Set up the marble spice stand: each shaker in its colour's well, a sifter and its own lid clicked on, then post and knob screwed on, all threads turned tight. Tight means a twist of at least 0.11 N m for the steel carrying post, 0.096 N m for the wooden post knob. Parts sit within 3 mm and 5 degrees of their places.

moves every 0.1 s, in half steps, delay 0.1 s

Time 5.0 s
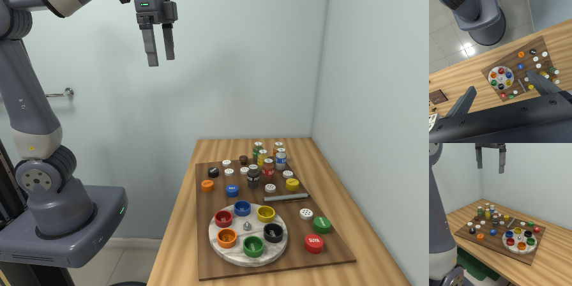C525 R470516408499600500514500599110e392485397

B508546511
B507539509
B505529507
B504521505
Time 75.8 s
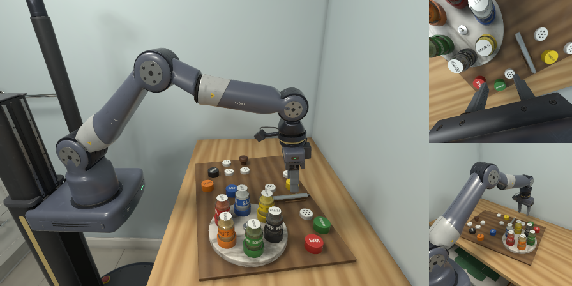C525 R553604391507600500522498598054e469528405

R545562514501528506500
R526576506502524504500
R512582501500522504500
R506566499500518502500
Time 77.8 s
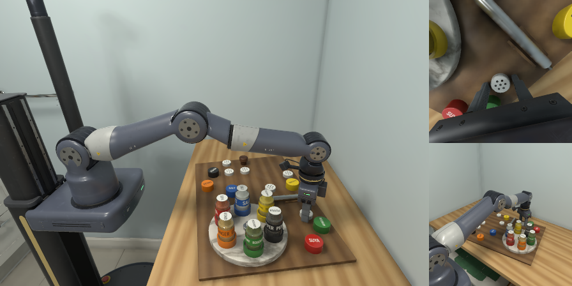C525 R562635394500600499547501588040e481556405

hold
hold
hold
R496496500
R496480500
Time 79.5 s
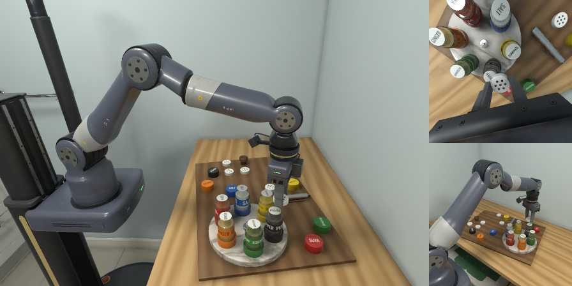C525 R534603373500600500547500588038e457515397

R483516488
R492514495
hold
hold
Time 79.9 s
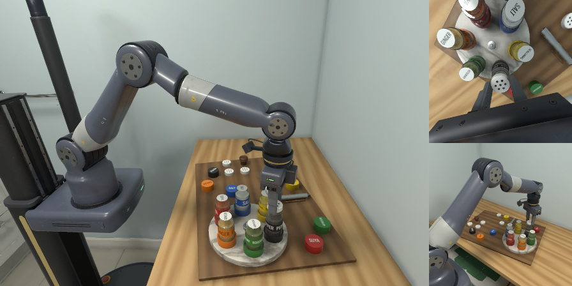C525 R531606371500600500547500588038e457515396

hold
R500504500
R500512500
R500516500
R498518500
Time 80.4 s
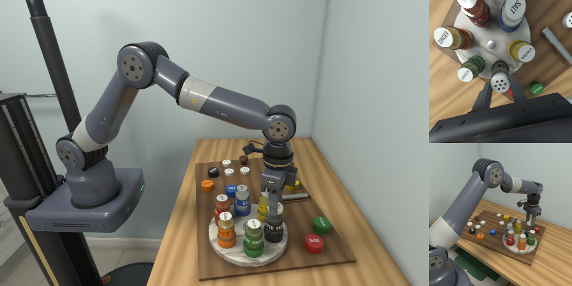C525 R532608371500600500547500588038e457516396

R498524500
R498534500
R498528500
hold
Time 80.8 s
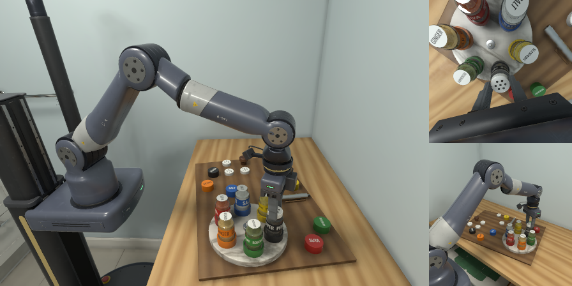C525 R532611371501600499547500588038e458517395

R498516500
R498504500
R498500500
hold
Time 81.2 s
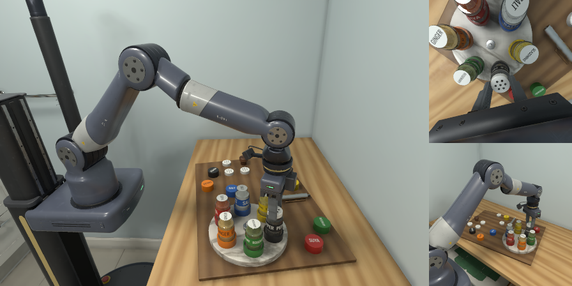C525 R532611371500600499547500588038e458516395

hold
R498500500500500500517
hold
hold
hold
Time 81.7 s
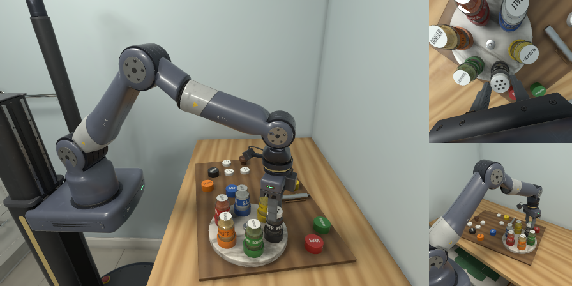C525 R532611371500600499547500588052e458517395

hold
hold
R498488500
R498468502
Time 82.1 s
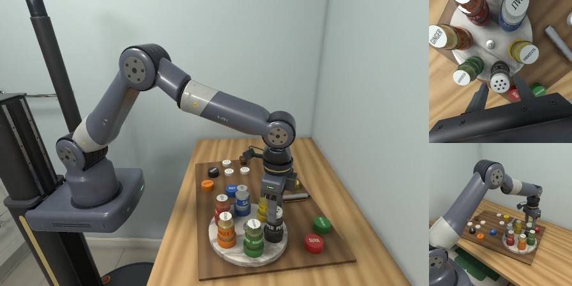C525 R532610371500600500547500588055e458516395

R499460512
R501470528
R507484551
R511496579
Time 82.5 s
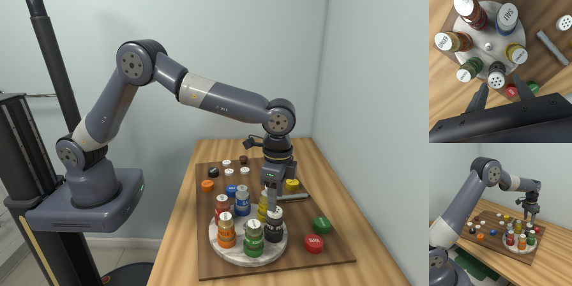C525 R533604377500600499547500588055e457514399

R513504598502500500500
R516506606
R518506610
R518506610
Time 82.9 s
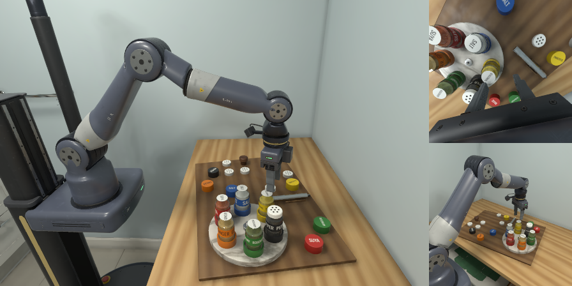C525 R537605400500600500547500588055e459514409

R516506608
R516506608
R515518596
R511536573
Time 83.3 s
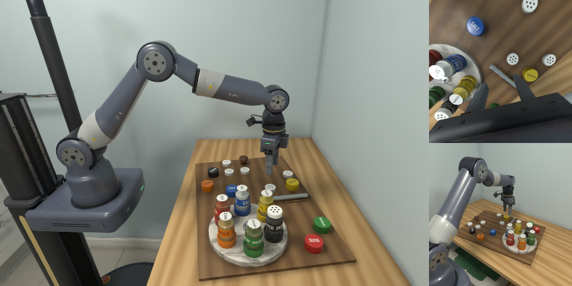C525 R541608423500600500547500588055e462517420

R506556547
R502576522
R499576506
R498558500
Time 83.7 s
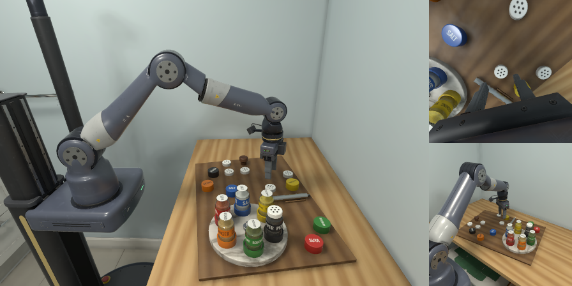C525 R542623429500600500547500588055e467524423

R498532500
hold
hold
hold
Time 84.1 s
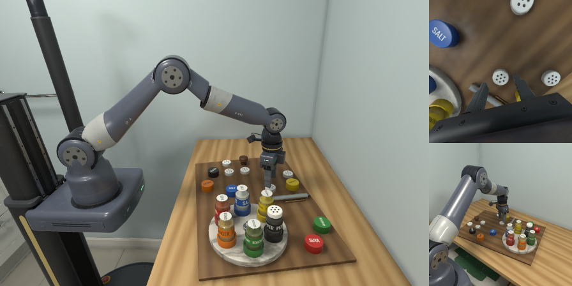C525 R542627429500600500547500588055e468526423

R498498498
hold
R498498496
hold
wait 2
